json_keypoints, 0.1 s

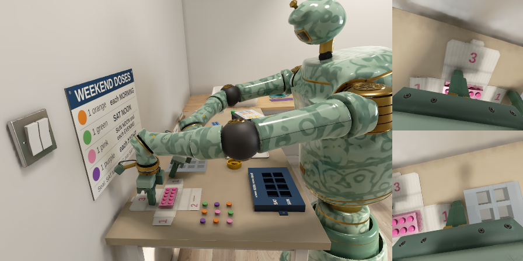R 643 16 815, 43 -4 -90, 0 -100 5, 0. L 677 183 814, 7 -9 -99, 0 -100 9, 0. Base. Camera 434 831 1283, 12 -93 -34, -99 -10 -8
{"right": {"points": [590.4, 20.7, 923.2, 642.5, 25.8, 814.8, 642.6, 5.8, 815.7]}, "left": {"points": [668.3, 194.6, 933.1, 676.9, 173.4, 814.9, 676.9, 193.3, 813.0]}, "base": [0.0, 0.0, 0.000]}

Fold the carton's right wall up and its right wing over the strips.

{"right": {"points": [590.6, 22.3, 920.4, 642.0, 27.3, 811.6, 642.0, 7.3, 812.6]}, "left": {"points": [668.4, 194.5, 927.0, 676.4, 171.5, 808.9, 676.4, 195.1, 806.7]}, "base": [-0.1, 0.1, 0.000]}
